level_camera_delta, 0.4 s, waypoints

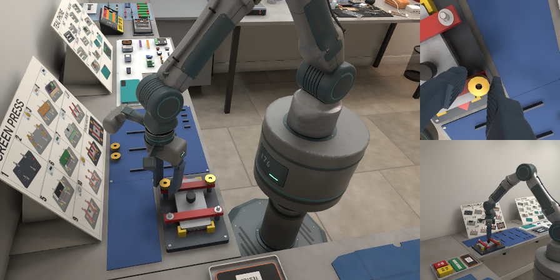R -87 596 544, -3 100 2, -88 -4 47, 33. Base. Camera 657, 4 64 77, 100 -6 0

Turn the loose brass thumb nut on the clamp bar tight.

R498501487500400500500 B500500500
